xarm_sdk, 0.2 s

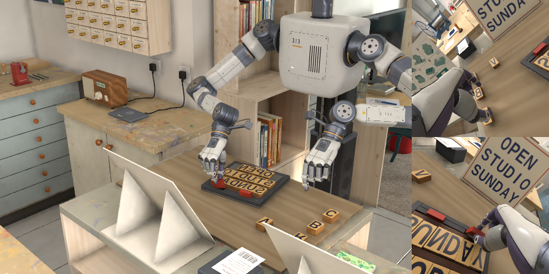R 557 -44 63, 3 16 -99, 99 15 6, 1, tips 16 37 123, 17 60 125, 7 45 63, -10 42 56, -22 42 51. L 469 267 129, 0 0 -100, -100 1 0, 40, tips 15 -9 125, 15 -84 125, 6 -44 74, -10 -40 66, -22 -39 60. Base. Camera 1596 930 825, -65 -65 -39, -70 72 -2
right.set_servo_cartesian([557.4, -44.3, 63.2, 176.7, -8.5, 99.3])
right.set_gripper_position(5)
right.move_thumb(15.8, 36.7, 123.5)
right.move_index(16.6, 59.7, 124.6)
right.move_middle(6.5, 44.9, 62.7)
right.move_ring(-10.0, 42.2, 56.1)
right.move_little(-21.9, 41.6, 50.7)
left.set_servo_cartesian([469.2, 267.0, 128.7, -180.0, 0.0, -90.5])
left.set_gripper_position(351)
left.move_thumb(15.2, -9.0, 124.7)
left.move_index(15.1, -83.8, 125.4)
left.move_middle(6.5, -43.6, 74.4)
left.move_ring(-9.9, -40.4, 66.1)
left.move_little(-21.6, -39.2, 59.5)
base.move(0.0, 0.0, 0.0)

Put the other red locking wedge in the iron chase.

right.set_servo_cartesian([556.9, -39.9, 60.0, 176.1, 0.8, 99.2])
right.set_gripper_position(0)
right.move_thumb(17.1, 51.2, 118.1)
right.move_index(18.6, 45.2, 119.0)
right.move_middle(6.5, 45.1, 63.3)
right.move_ring(-10.1, 42.4, 55.9)
right.move_little(-21.4, 41.2, 51.0)
left.set_servo_cartesian([469.7, 267.3, 128.6, -180.0, 0.0, -90.5])
left.set_gripper_position(349)
left.move_thumb(15.2, -9.5, 124.7)
left.move_index(15.2, -83.9, 125.4)
left.move_middle(5.7, -43.4, 74.5)
left.move_ring(-9.9, -40.3, 65.4)
left.move_little(-21.4, -39.1, 59.5)
base.move(0.0, -0.1, 0.0)
